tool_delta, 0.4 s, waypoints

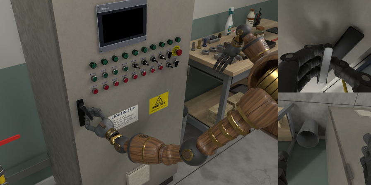R 501 679 1423, -22 96 19, -69 -2 -72, 126, tips 0 -75 145, 23 74 147, 0 74 147, -23 74 147. L -238 752 1029, -71 -18 68, -68 44 -59, 10, tips 0 16 144, 23 -7 146, 0 -12 146, -23 -13 146. Camera 1793, 0 52 85, 100 0 0

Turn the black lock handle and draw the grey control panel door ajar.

R500499500t500500500i500500500m500500500r500500500 L494472499495501449490t500471484i500513493m500519492r500517493
